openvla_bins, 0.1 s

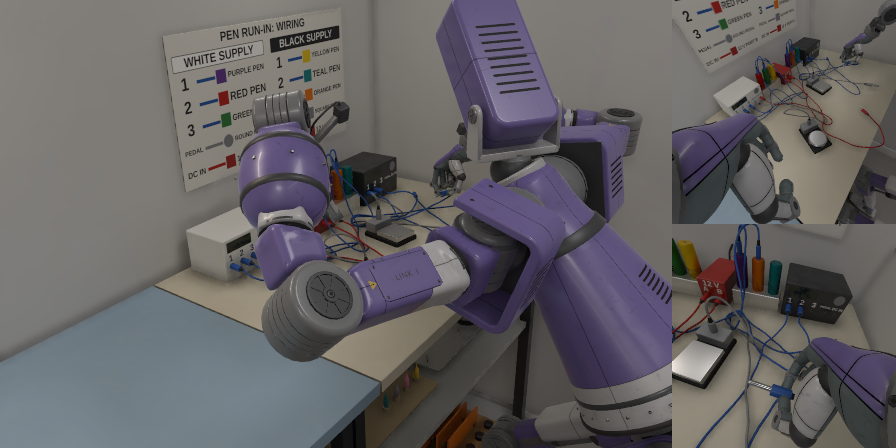R 278 -67 1600, -5 100 2, -59 -5 80, 1, tips 18 34 106, 20 57 108, 7 44 63, -10 43 56. L -6 -3 1026, 47 84 27, 33 12 -94, 15, tips 17 -26 107, 17 -68 108, 6 -44 74, -10 -40 66. Base. Camera 1456, -5 -92 -40

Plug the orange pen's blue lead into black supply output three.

127 126 135 126 144 133 0 129 129 127 128 127 127 128 129 127 128 129 128 128 128 128 128 128 128 40 128 128 128 128 128 128 128 128 128 128 128 128 128 128 128
